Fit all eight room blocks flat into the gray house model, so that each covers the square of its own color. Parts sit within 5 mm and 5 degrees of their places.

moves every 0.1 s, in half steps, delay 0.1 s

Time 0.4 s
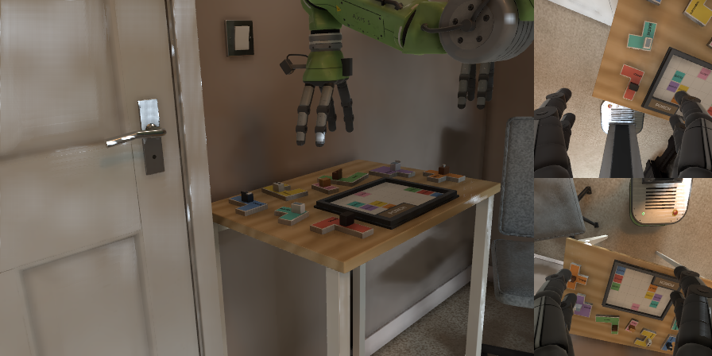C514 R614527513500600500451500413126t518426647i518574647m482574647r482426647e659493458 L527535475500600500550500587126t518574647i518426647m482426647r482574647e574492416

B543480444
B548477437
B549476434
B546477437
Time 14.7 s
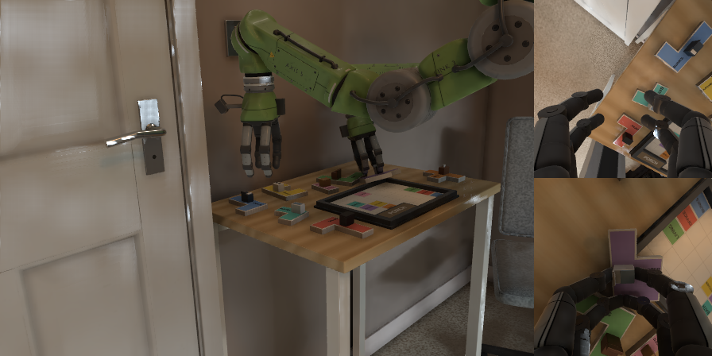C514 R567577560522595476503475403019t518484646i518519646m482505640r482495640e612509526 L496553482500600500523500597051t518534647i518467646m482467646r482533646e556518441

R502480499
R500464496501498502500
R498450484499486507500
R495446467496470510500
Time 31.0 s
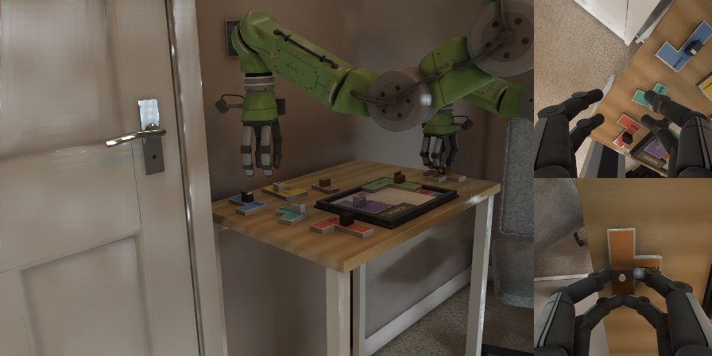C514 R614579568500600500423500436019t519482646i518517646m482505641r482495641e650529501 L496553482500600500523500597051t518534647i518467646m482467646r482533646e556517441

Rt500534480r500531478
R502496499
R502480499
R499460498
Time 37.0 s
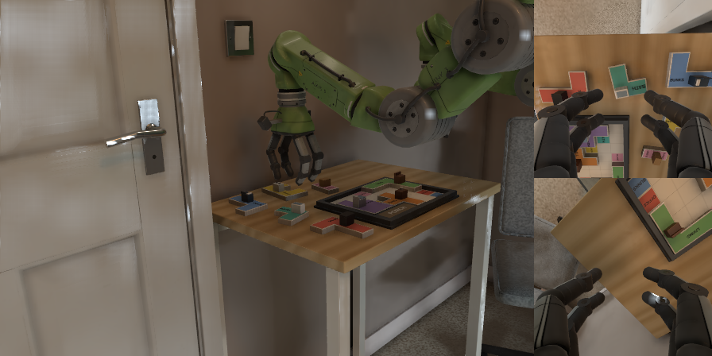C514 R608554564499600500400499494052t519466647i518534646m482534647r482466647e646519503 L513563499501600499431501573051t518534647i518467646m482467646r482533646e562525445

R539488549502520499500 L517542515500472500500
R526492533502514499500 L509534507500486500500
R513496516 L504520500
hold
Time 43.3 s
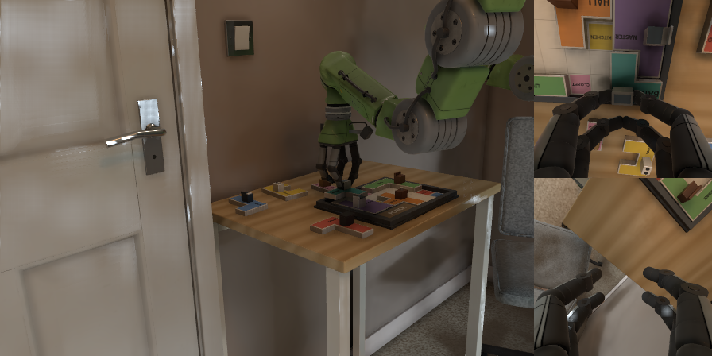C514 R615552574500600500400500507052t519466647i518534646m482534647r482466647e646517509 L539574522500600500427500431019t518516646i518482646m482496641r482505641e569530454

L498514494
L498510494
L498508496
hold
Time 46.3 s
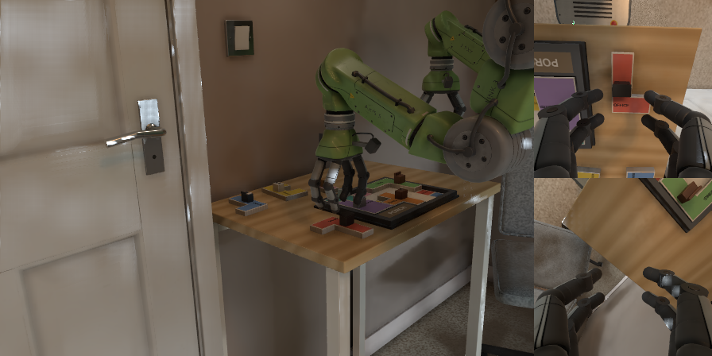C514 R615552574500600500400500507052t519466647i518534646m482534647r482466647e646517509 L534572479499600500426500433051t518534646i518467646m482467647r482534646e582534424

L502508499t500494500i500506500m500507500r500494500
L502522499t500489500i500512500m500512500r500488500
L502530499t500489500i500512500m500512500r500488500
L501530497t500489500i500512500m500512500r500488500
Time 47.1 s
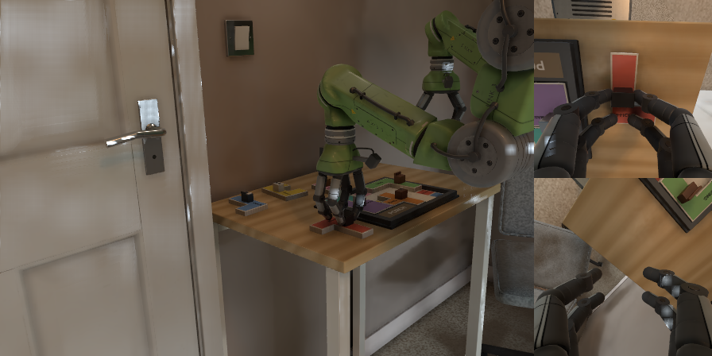C514 R615552574500600500400500507052t519466647i518534646m482534647r482466647e646517509 L534579479500600500426500433022t518518647i518480648m482485647r482513647e583536422

Lt500481492i500528488m500523488r500479489
Lt500468484i500542476m500537475r500464476
Lt500463477i500549465m500538469r500462469
Lt500464478i500549466m500536472r500464472
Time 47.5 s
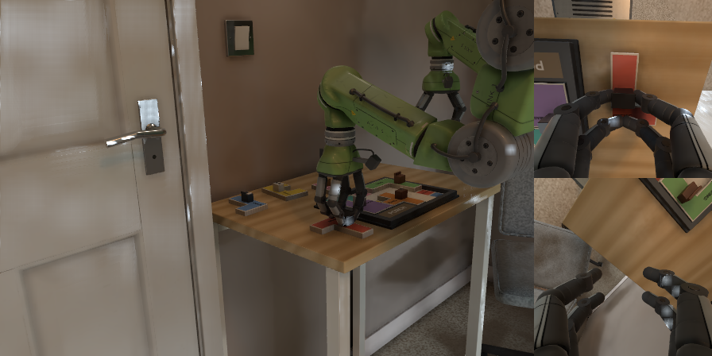C514 R615552574500600500400500507052t519466647i518534646m482534647r482466647e646517509 L535579480500600500426500433019t518517646i518482646m482496642r482505642e583536422

L501498497
L501486497t500465479
L501468497
L503448503500508500500
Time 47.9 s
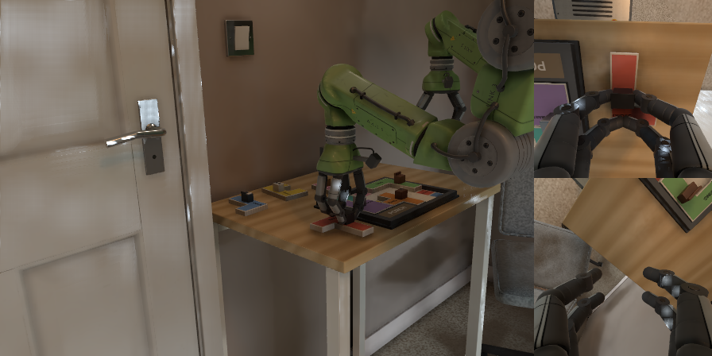C514 R615552574500600500400500507052t519466647i518534646m482534647r482466647e646517509 L535578479500600500426500433019t518517646i518482646m482496642r482505642e583536422

L510436509500520500500
L524444521500540500500
L534464531500560500500
L541484537497574499500
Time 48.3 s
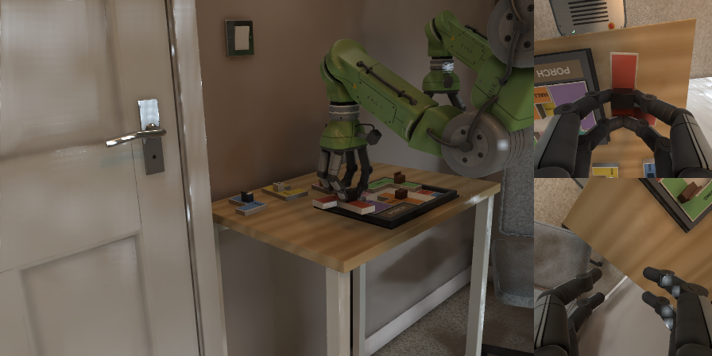C514 R615552574500600500400500507052t519466647i518534646m482534647r482466647e646517509 L538567482500600501414500448019t518517646i518482646m482496642r482505642e581533424

L542494539499578498500
L542498539500578500500
L544500538502578499500
L543500537502578499500
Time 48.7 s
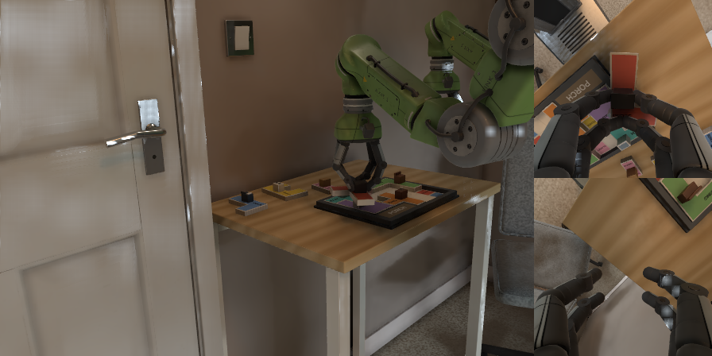C514 R615552574500600500400500507052t519466647i518534646m482534647r482466647e646517509 L546566491500600499400500501019t518517646i518482646m482496642r482505642e580530427

L541498537502576499500
L542498539500576500500
L542498539500578500500
L542498539502578499500
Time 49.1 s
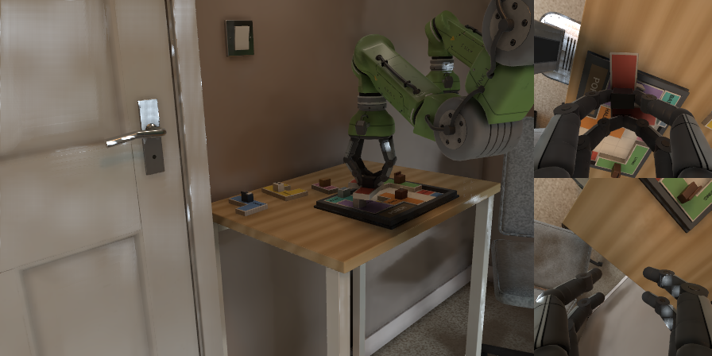C514 R615552574500600500400500507052t519466647i518534646m482534647r482466647e646517509 L555566499500600499415500553019t518517646i518482646m482496642r482505642e580528430

L543498537502576499500
L543498537502576499500
L541498537502578499500
L542498539502578499500
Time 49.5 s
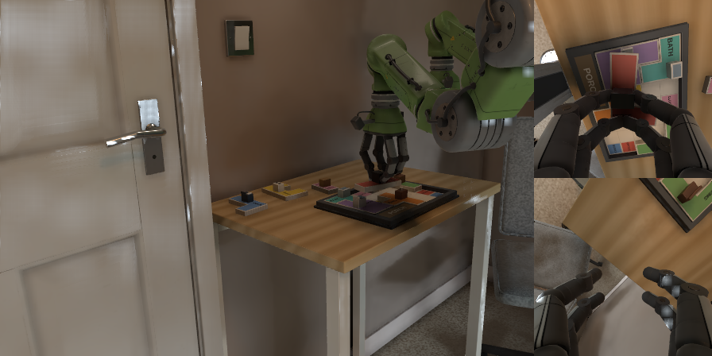C514 R615552574500600500400500507052t519466647i518534646m482534647r482466647e646517509 L564566507500600500456500590019t518517646i518482646m482496642r482505642e580526435

L542498539500578500500
L542498539500576500500
L543498537502576499500
L541498537502576499500
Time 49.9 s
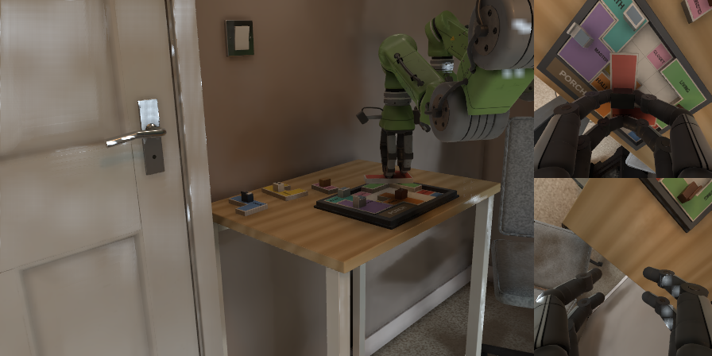C514 R615552574500600500400500507052t519466647i518534646m482534647r482466647e646517509 L572566516500600499510501599019t518517646i518482646m482496642r482505642e581524441

L541498537502578499500
L538500534499570498500
L533500528502558499500
L524502521502544499500
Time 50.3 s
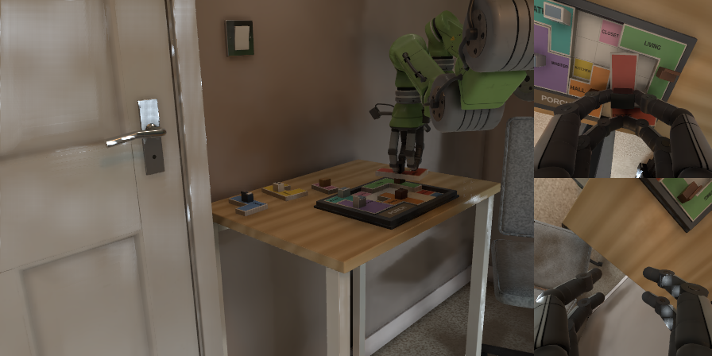C514 R615552574500600500400500507052t519466647i518534646m482534647r482466647e646517509 L580566523500600499558501581019t518517646i518482646m482496642r482505642e582521448

L516506513502530499500
L509506505502516499500
L504502498500506500500
hold
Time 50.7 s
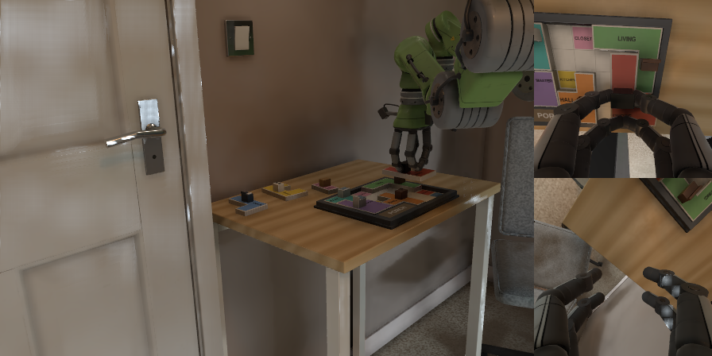C514 R615552574500600500400500507052t519466647i518534646m482534647r482466647e646517509 L583567526500600500573500569019t518517646i518482646m482496642r482505642e583520451

L499498498502500499500
Le500460494
Le500458496
hold
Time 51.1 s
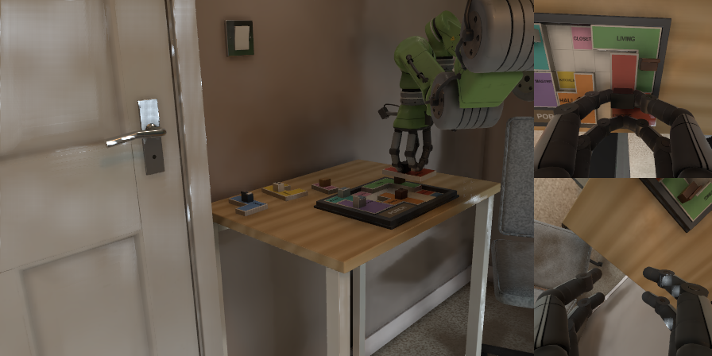C514 R615552574500600500400500507052t519466647i518534646m482534647r482466647e646517509 L583567526500600500573500568019t518517646i518482646m482496642r482505642e583520450

hold
L499510498
L499522498
L499528498
L499528498
L499526498500500500500
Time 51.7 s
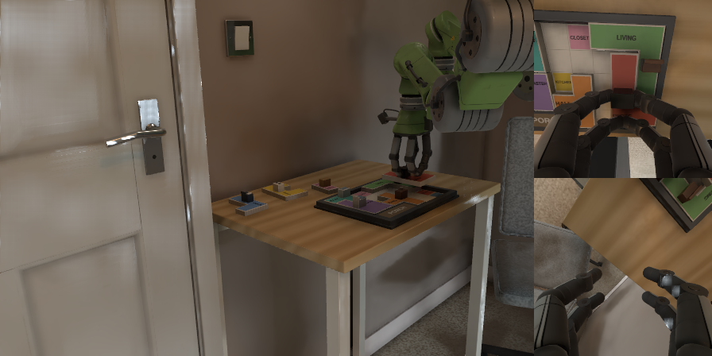C514 R615552574500600500400500507052t519466647i518534646m482534647r482466647e646517509 L583571526500600500573500568019t518517646i518482646m482496642r482505642e583522450

L501524497
L500518500
L502514504
L501510502
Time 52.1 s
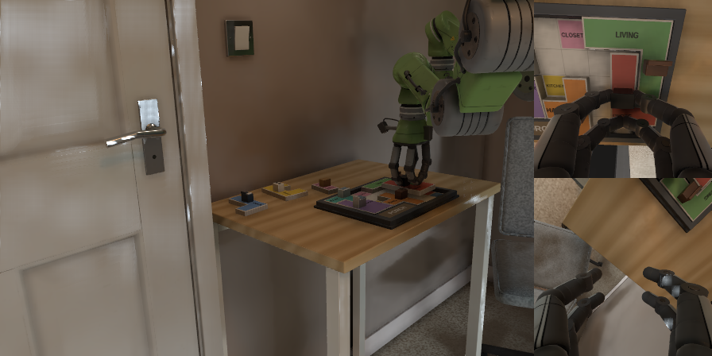C514 R615552574500600500400500507052t519466647i518534646m482534647r482466647e646517509 L583576526500600500573500568019t518517646i518482646m482496642r482505642e583523450

L500508500
hold
hold
hold
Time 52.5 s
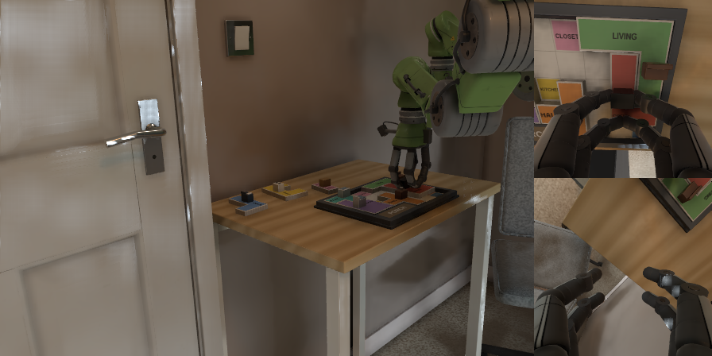C514 R615552574500600500400500507052t519466647i518534646m482534647r482466647e646517509 L583578527500600500573500568019t518517646i518482646m482496642r482505642e583524451

Lt500481492i500529487m500520489r500480489
Lt500499500i500501500m500501500r500499500
Lt500501500i500499500m500499500r500501500
Lt500501500i500499500
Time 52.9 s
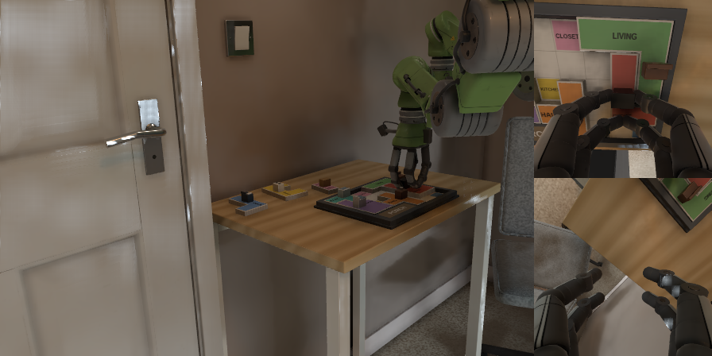C514 R615552574500600500400500507052t519466647i518534646m482534647r482466647e646517509 L583578527500600500573500568022t518518647i518481647m482495643r482507643e583524450

Lt500501499i500499499m500499499r500501499
Lt500502499i500498499m500498499r500502499
Lt500509500i500492500m500486502r500513502
L501494497t500514500i500487500m500478503r500521503
L501480497t500512500m500478503r500521503
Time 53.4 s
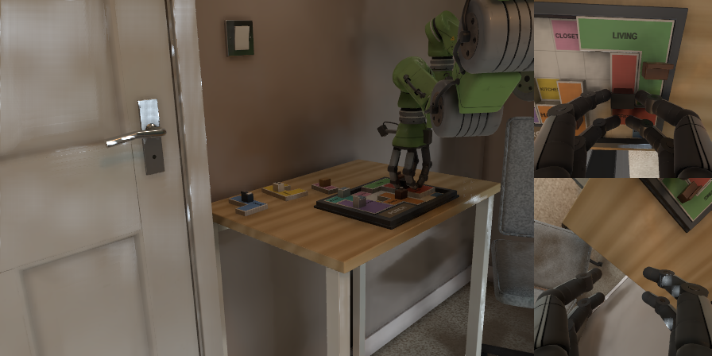C514 R615552574500600500400500507052t519466647i518534646m482534647r482466647e646517509 L583578527500600500573500568034t518525646i518475646m482486644r482515644e583524450

L497466499t500506500m500485502r500515502
L483450505500502500500m500492501
L463444511500504500500
L433454521500508500500r500502500
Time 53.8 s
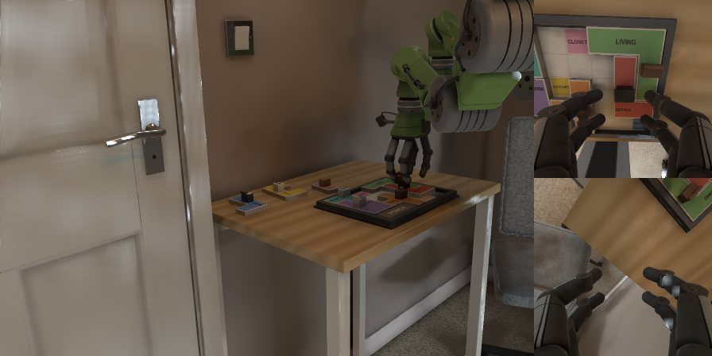C514 R615552574500600500400500507052t519466647i518534646m482534647r482466647e646517509 L581570528500600500574500568052t518534646i518466646m482468646r482533646e583522451

L406474529500510500500m500499500
L391490535500512500500
L388496537501512502500
L387500535501512502500
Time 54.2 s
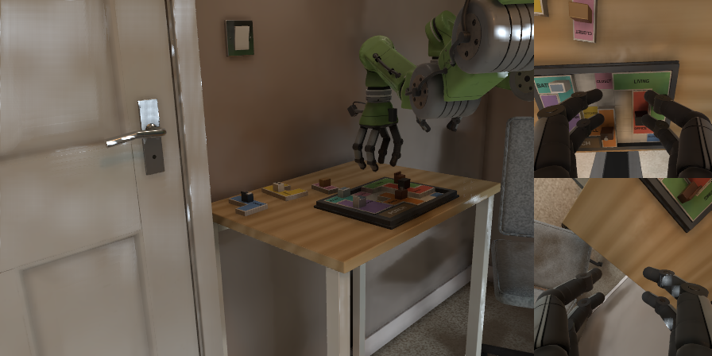C514 R615552574500600500400500507052t519466647i518534646m482534647r482466647e646517509 L562566535501600500578500562052t518534646i518466646m482467646r482534646e577517459

L391502534501510502500
L405510528501510502500
L425516522501508502500
L453524512
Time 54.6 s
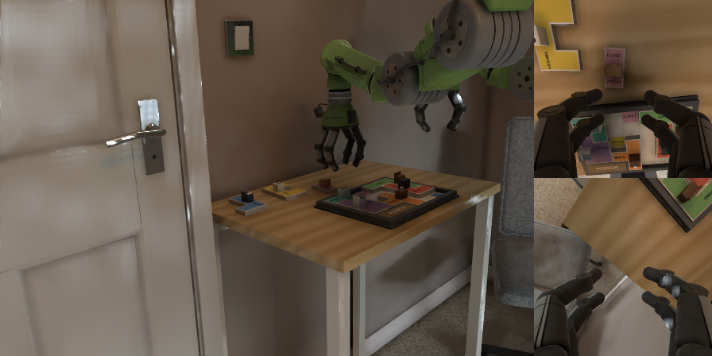C514 R615552574500600500400500507052t519466647i518534646m482534647r482466647e646517509 L541567542500600499583500556052t518534646i518466646m482467646r482534646e567511468

L477526507503502501500
L494518500
hold
hold
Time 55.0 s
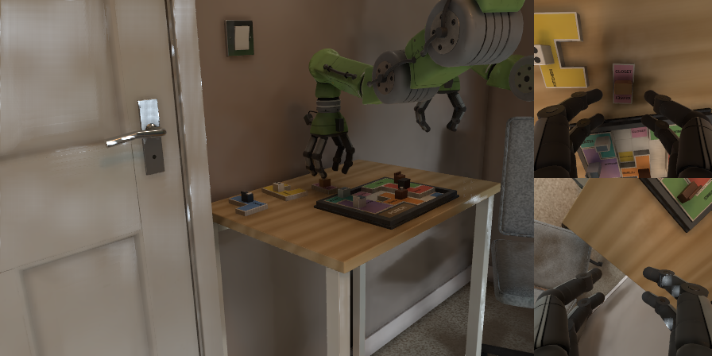C514 R615552574500600500400500507052t519466647i518534646m482534647r482466647e647517509 L537572543500600500584500555052t518534646i518466646m482467646r482534646e564511471

L501512497t500498500i500503500m500502500r500497500
L500526500t500492500i500508500m500508500r500492500
L499532498t500488500i500512500m500512500r500488500
L501528497t500489500i500512500m500512500r500488500
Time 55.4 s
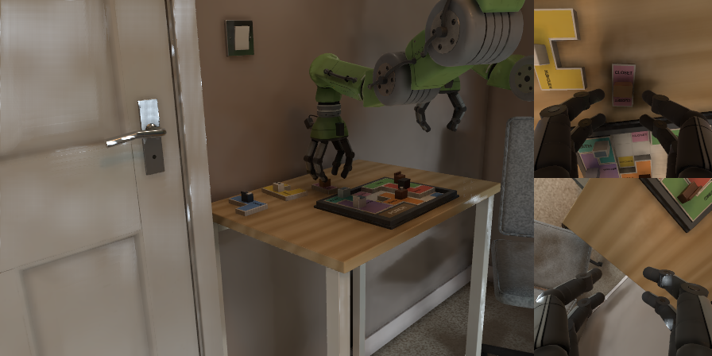C514 R615552574500600500400500507052t519466647i518534646m482534647r482466647e647517509 L537575543500600500584500555042t518529646i518471646m482471646r482529647e564512471

L501522497t500489500i500512500m500511500r500488500
L501514497t500489500i500512500m500511500r500488500
Lt500497499i500506498m500505498r500495498
Lt500485492i500524488m500521489r500479489
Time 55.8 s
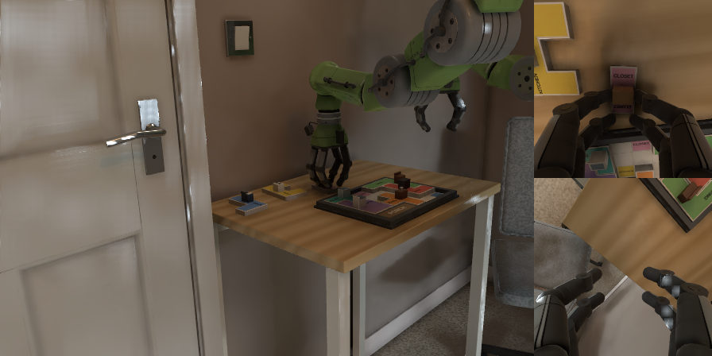C514 R615552574500600500400500507052t519466647i518534646m482534647r482466647e646517509 L537579544500600500584500555022t518518647i518480648m482485646r482515647e564513471

Lt500472484i500540474m500535477r500466477
Lt500466480i500545469m500536474r500464474
Lm500530479r500470479
Lt500466480i500546469m500531478r500468478
L501494497
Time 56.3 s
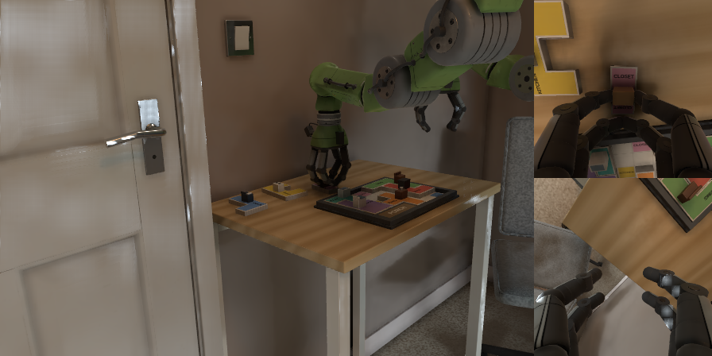C514 R615552574500600500400500507052t519466647i518534646m482534647r482466647e646517509 L537580543500600500584500555019t518517645i518483645m482495640r482505640e564513471

L501480497
L501462497
L505444496500490500500
L510436492500476500500
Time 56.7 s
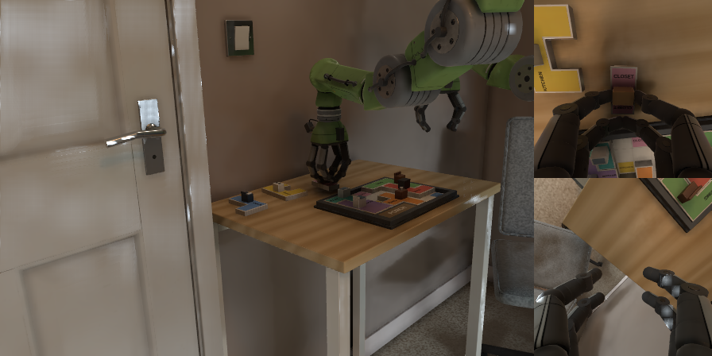C514 R615552574500600500400500507052t519466647i518534646m482534647r482466647e647517509 L537576543500600500584500555019t518517645i518483645m482495641r482504641e564512471

L518448486500454500500
L527470481500434500500
L530488477500424500500
L530496477499422498500
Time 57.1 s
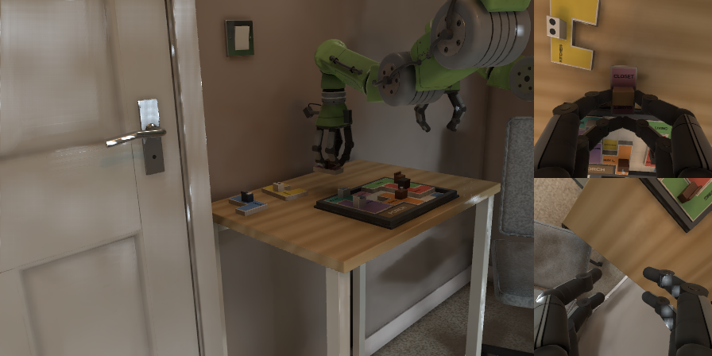C514 R615552574500600500400500507052t519466647i518534646m482534647r482466647e647517509 L540566541500600501564500577019t518517645i518483645m482495641r482504641e566512468

L530500477497422499500
L530500479498422501500
L530500477500422500500
L530498477500422500500
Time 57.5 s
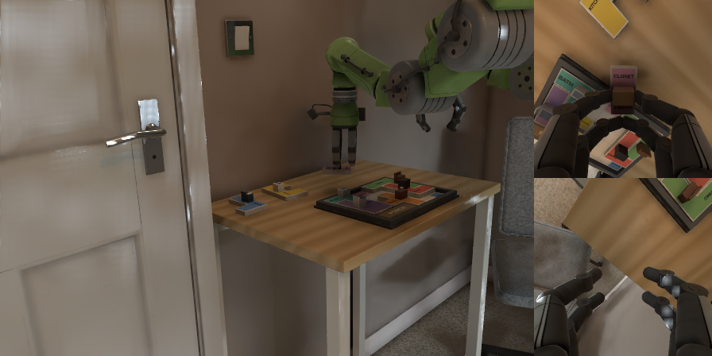C514 R615552574500600500400500507052t519466647i518534646m482534647r482466647e646517509 L546566537500600500513500599019t518517645i518483645m482495641r482504641e570516464

L530498477499422498500
L530500477500424500500
L527502481500434500500
L521504483500446500500
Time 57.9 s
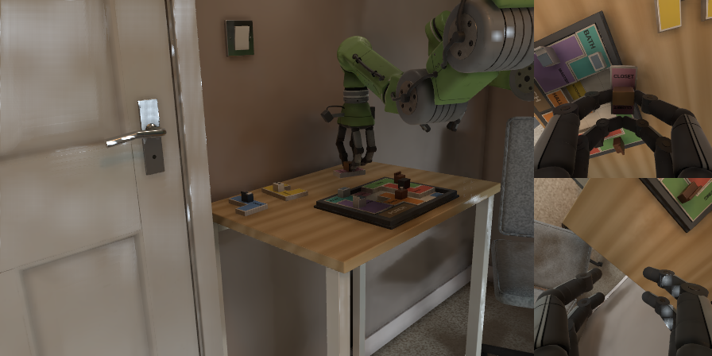C514 R615552574500600500400500507052t519466647i518534646m482534647r482466647e646517509 L552566533500600500459500591019t518517645i518483645m482495641r482504641e573519460

L514506488499460498500
L510508492499474498500
L505506496500486500500
L503502497500496500500
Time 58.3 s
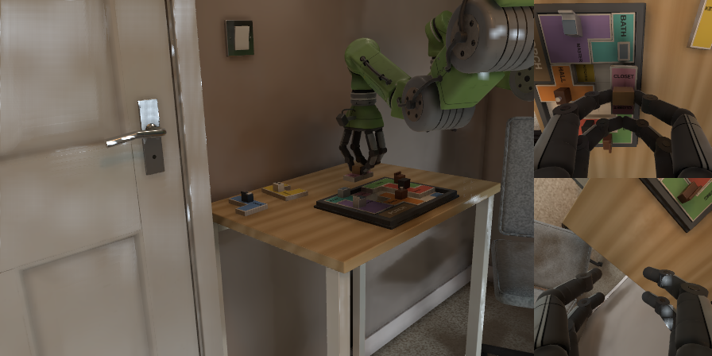C514 R615552574500600500400500507052t519466647i518534646m482534647r482466647e646517509 L556567530500600500434500575019t518517645i518483645m482495641r482504641e574522457

hold
hold
L499508498
L497520499
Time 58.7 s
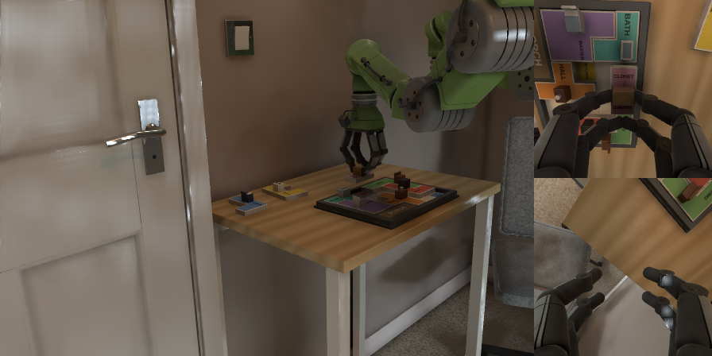C514 R615552574500600500400500507052t519466647i518534646m482534647r482466647e646517509 L556568530500600500432500573019t518517645i518483645m482495641r482504641e574522457

L497528499
L499528498
L499526498
L499524498
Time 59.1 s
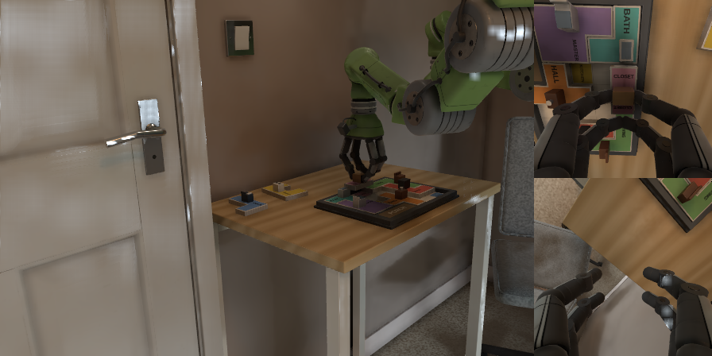C514 R615552574500600500400500507052t519466647i518534646m482534647r482466647e646517509 L556573530500600499432501573019t518517645i518483645m482495641r482504641e574523457

L499518498
L498514501500502500500
L498510501
L499508498
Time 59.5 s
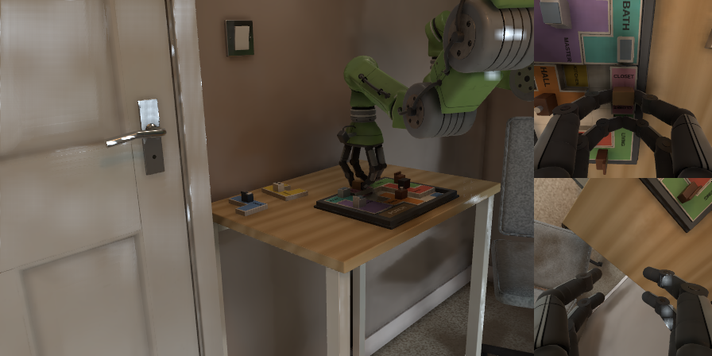C514 R615552574500600500400500507052t519466647i518534646m482534647r482466647e646517509 L555577531500600499433501574019t518517645i518483645m482495641r482504641e574524457

L499504498503500501500
hold
hold
Lt500473487i500537479m500525484r500475484
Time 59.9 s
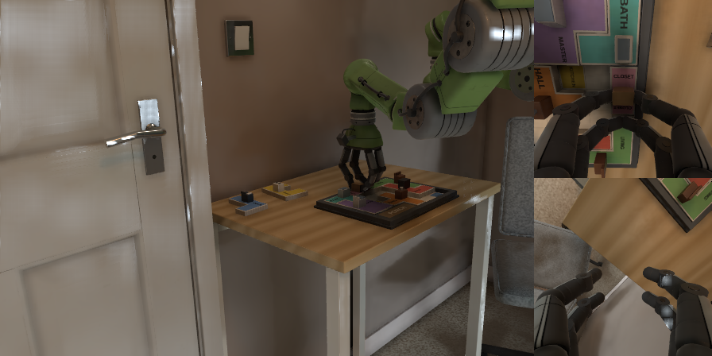C514 R615552574500600500400500507052t519466647i518534646m482534647r482466647e646517509 L555578531500600500433500574019t518517645i518482645m482495641r482504641e574525456

L499498498t500490497i500514496m500509496r500491496
Lt500501500i500500501m500500501r500500501
Lt500501500i500499500m500499500r500501500
Lt500501499i500499499m500499499r500501499
Lt500502499i500499499m500499499r500501499
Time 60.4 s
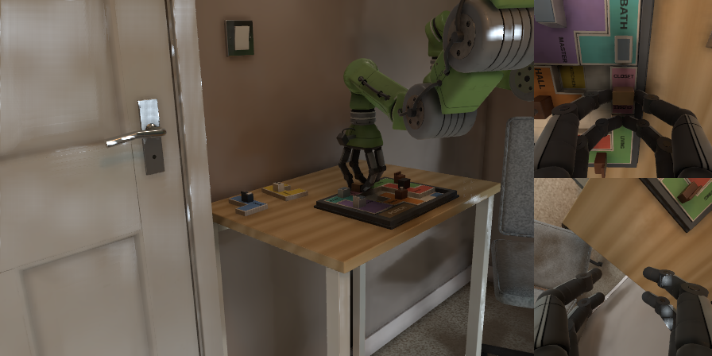C514 R615552574500600500400500507052t519466647i518534646m482534647r482466647e646517509 L555578531500600500433500574024t518520646i518480647m482493642r482507642e574525456

L501498497t500506500i500495500m500492501r500508501
L501496497t500513501i500488501m500482504r500519504
L501482497t500513501i500488500m500478504r500522504
L497464499t500507501i500491500m500482503r500518503
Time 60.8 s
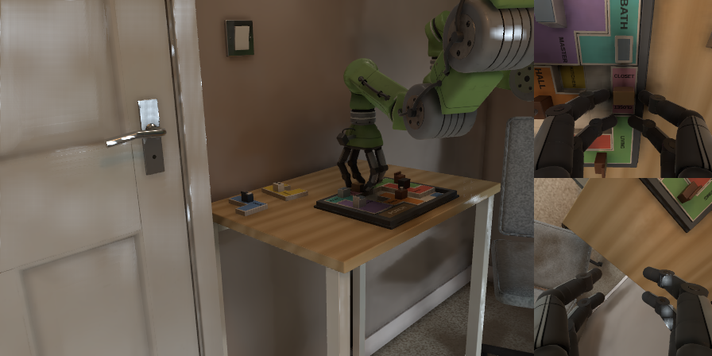C514 R615552574500600500400500507052t519466647i518534646m482534647r482466647e646517509 L555578531500600500433500574041t518529646i518472647m482481644r482519644e574525456

L484448502r500511501
L464444506500502500500m500495501
L431456515500506500500m500497501
L404474524497508499500
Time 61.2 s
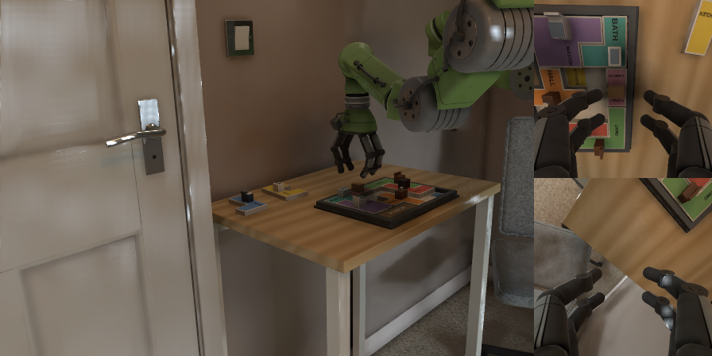C514 R615552574500600500400500507052t519466647i518534646m482534647r482466647e646517509 L550568532500600500434500575051t518533647i518466646m482467646r482533646e573522459

L388488528498508501500m500499500
L386496527500508500500
L385502525503508501500
L389502525503508501500
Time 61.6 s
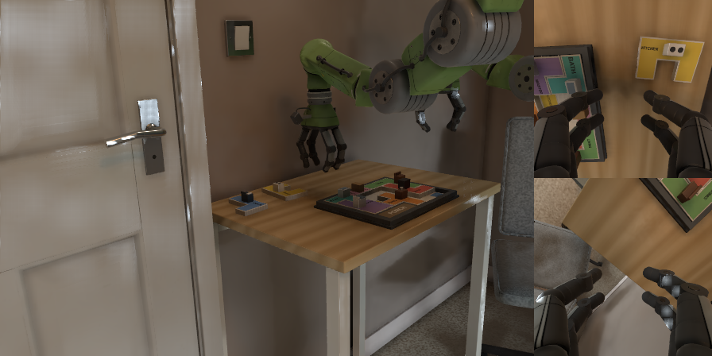C514 R615552574500600500400500507052t519466647i518534646m482534647r482466647e646517509 L528566538501600499438501579051t518533647i518466646m482466647r482533646e562515468

L403508522501506502500
L422516516501504502500
L453524511
L476526505503502501500
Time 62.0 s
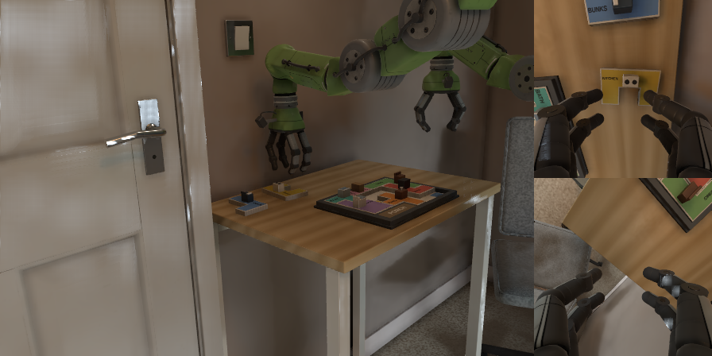C514 R615552574500600500400500507052t519466647i518534646m482534647r482466647e647517509 L509569543501600499441502581051t518533647i518466646m482466647r482533646e550505477

L494518500
hold
hold
L501500497501500502500
